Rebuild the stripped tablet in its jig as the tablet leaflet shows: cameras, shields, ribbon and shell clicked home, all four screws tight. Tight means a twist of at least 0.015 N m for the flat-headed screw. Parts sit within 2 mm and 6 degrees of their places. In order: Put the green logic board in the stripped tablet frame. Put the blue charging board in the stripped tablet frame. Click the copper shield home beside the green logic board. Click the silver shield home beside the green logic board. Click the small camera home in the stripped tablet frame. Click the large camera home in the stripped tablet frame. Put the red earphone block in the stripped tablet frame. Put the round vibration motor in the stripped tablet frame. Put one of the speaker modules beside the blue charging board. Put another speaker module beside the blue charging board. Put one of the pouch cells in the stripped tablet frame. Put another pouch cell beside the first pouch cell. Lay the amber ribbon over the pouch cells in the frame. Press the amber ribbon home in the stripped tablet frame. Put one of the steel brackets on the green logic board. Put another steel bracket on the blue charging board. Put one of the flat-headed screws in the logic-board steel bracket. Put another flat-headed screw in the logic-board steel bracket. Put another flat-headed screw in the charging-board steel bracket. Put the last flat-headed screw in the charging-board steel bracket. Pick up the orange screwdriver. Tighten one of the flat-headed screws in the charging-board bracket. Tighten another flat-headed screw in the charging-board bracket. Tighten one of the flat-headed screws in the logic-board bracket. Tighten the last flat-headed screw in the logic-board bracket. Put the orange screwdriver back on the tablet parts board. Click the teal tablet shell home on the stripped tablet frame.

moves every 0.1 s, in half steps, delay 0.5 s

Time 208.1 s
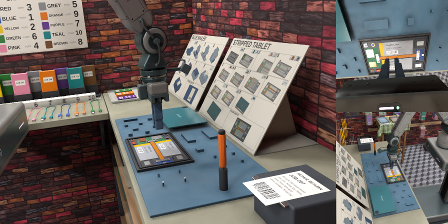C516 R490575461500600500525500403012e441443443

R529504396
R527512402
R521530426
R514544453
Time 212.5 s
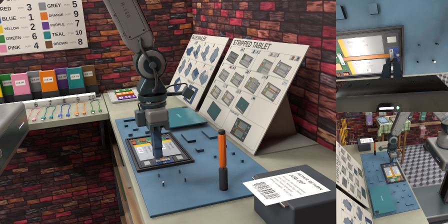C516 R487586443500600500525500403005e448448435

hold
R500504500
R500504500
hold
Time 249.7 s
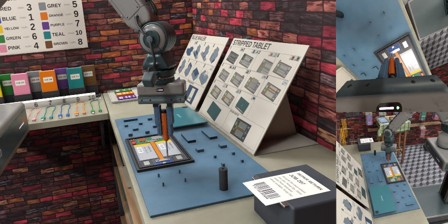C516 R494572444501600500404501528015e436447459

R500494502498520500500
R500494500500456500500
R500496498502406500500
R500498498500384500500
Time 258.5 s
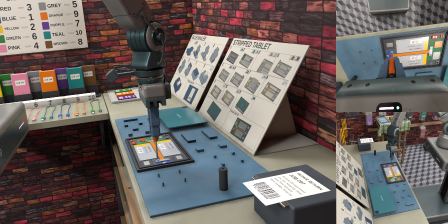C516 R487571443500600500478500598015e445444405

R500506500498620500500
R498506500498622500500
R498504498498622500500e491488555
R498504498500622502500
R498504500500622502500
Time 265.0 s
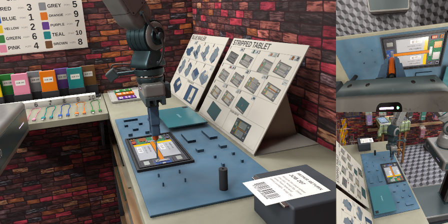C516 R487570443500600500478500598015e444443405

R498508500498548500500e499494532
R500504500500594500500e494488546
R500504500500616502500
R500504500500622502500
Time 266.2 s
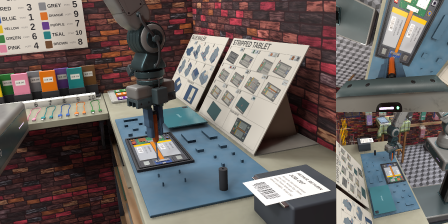C516 R487572443500600500585500553015e442440420

R498502500500620502500
R498502500500622500500
R498502500500622500500
R498502502500620502500e491508551
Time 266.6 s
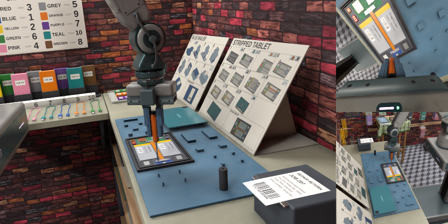C516 R487572443500600501595500469015e440439428

R498502502500620502500
R498502502500620502500
R498502502500620500500
R498502500502620500500
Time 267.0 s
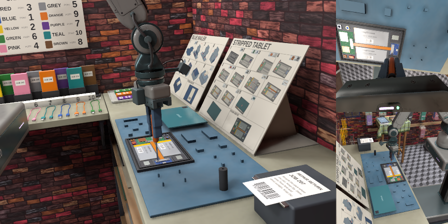C516 R487572443500600501536500407015e438439437

R498502500502620502500
R500502502500622502500
R500502502500622502500
R498502502500620500500
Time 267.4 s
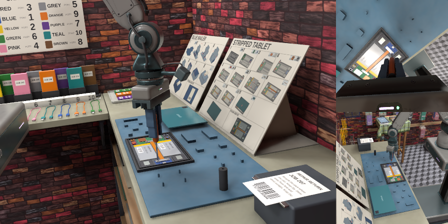C516 R487572443501600500441500419015e435441449

R498502502500620500500
R500502502500620500500
R500502500500620502500
R500502500500612500500e490532549
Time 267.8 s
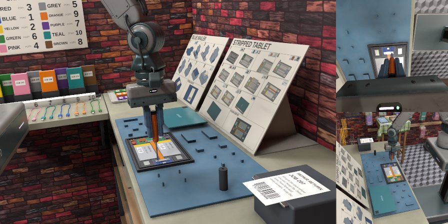C516 R487571443500600500400500495015e433444459

R498498500500572500500
R498494500500518500500
R500494500500454500500
R502496500500406500500
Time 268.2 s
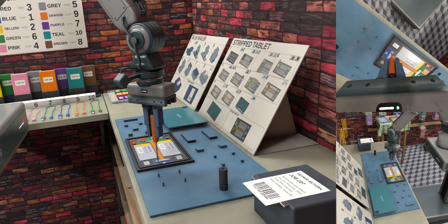C516 R487571443501600500425501566015e431447466

R502498500500384500500
R500500500500380500500
R500500500500380500500
R500498500500380500500
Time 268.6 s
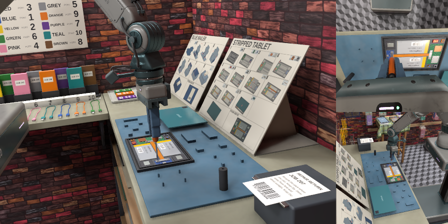C516 R487571443501600500463501593015e429450471

R500498500500380500500
R500500498500380500500
R500500498502380500500
R500500500502380500500
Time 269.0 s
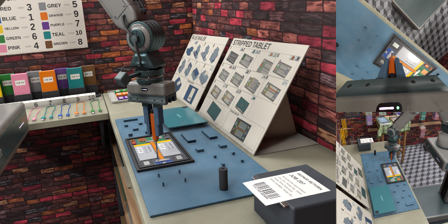C516 R487571443501600500411501545015e431446464

R500498500500380500500
R498498500500380500500
R500500500500380500500
R500500500500380500500e507496466
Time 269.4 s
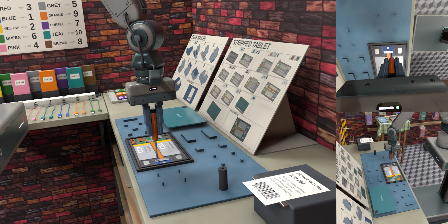C516 R487571443501600500408501460015e434441454

R500500500500380500500
R498500500500378500500
R500500498500380500500
R500500500500380500500
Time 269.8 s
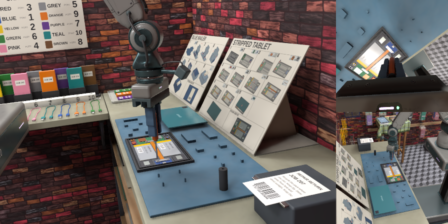C516 R487571443500600501483501401015e437439441

R500500500500380500500
R500500500500380500500
R500500500502380500500
R498500500502380500500
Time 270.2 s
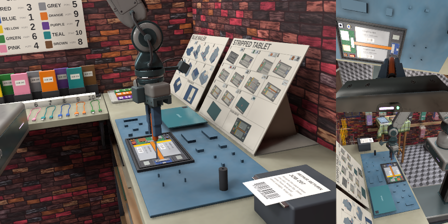C516 R487571443499600500566501425015e438438433

R498500500500380498500
R500498500500380498500
R500498500500380500500
R500500498500380500500
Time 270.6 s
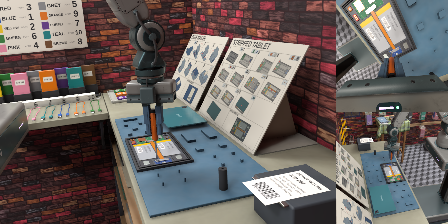C516 R487571443499600500600501492015e440439427

R500500500500380500500e510512461
R500500500500388500500
R500500500500428500500
hold
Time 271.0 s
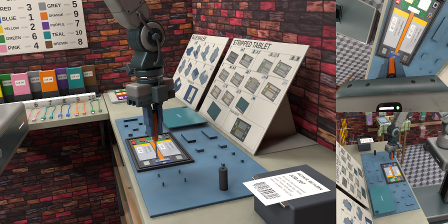C516 R487571443500600500561500579015e442440415

hold
R500500500500500500500
hold
hold
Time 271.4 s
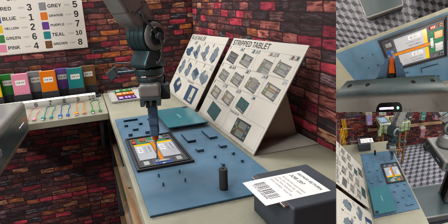C516 R487571443500600500483500599015e444443407

R500504500
R500508500500508500500
R500508500500550500500
R500504500500594500500
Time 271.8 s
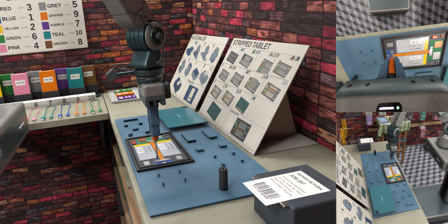C516 R487571443500600500478500598015e444443407

R500504500500616500500
R500504500500622500500
R500504500500622500500
R500504500498622500500
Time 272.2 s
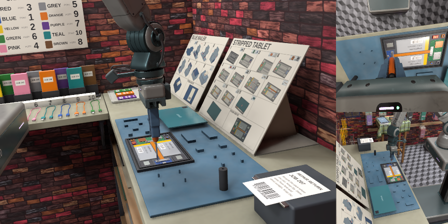C516 R487571443500600500484500599015e444443409

R500504500498622502500
R500504500500622502500
R498504498500622500500
R498504500498622500500e491498553
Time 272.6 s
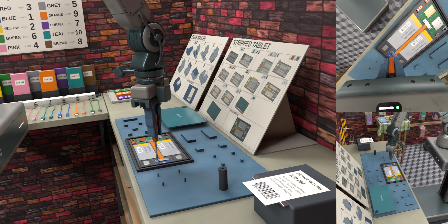C516 R487571443500600500553500585015e443441415

R498504500498624502500
R498504500500624502500
R498504500500622502500
R498504500500622502500
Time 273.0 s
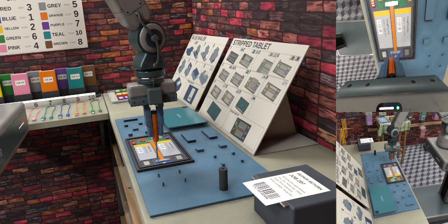C516 R487571443499600500599501513015e441439424

R498504500500622502500
R498502500500622500500
R498502500500622500500
R498502500500620502500
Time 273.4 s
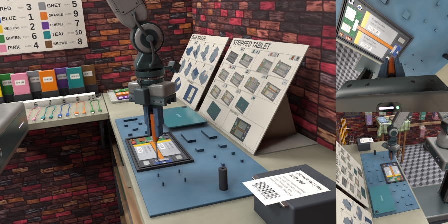C516 R487571443500600501565500424015e438439435

R498502500500620502500e489514553
R498502502500620502500
R498502502500620502500
R498502502500620502500
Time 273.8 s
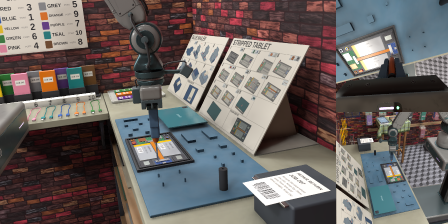C516 R487572443501600501481501402015e436439444

R498502500500622500500
R498502500500622500500
R500502500500620500500
R500502500500620502500
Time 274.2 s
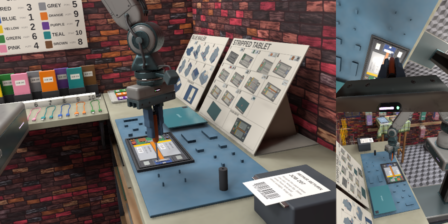C516 R487572443501600500412501452015e434442455

R500502500500620502500
R500502502500612500500
R498498502500572500500
R498494500500520500500
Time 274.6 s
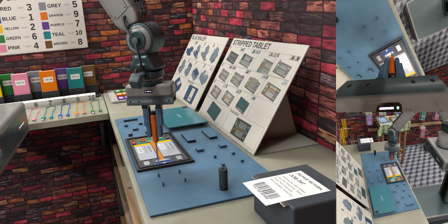C516 R487571443501600500407501538015e432446464

R500494500500454500500e499490490
R500496500500406500500
R502498500500384500500
R500498498500380500500
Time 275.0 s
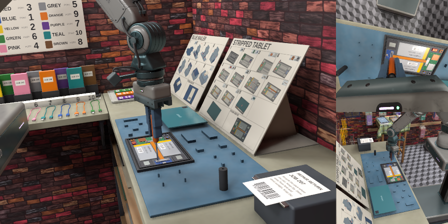C516 R487571443501600500458500591015e430450471

R500500498500380500500
R500500500500380500500
R500500500500380500500
R500498500502380500500
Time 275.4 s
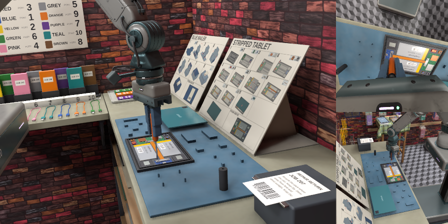C516 R487570443501600500430501572015e430447467

R500498500502380500500
R500498500500378500500
R500500500500378500500
R500500500500380500500
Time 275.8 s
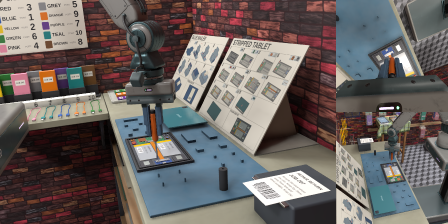C516 R487571443501600500400501492015e433443457

R500500498500380500500
R500500500500380500500
R500500500500380500500
R500500500500380500500
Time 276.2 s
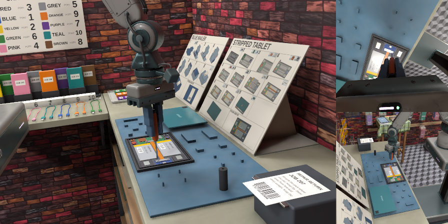C516 R487571443500600500443501418015e435440447

R500500500500380500500e507498465
R500500500500380500500
R498500500500380500500
R498500498500380500500
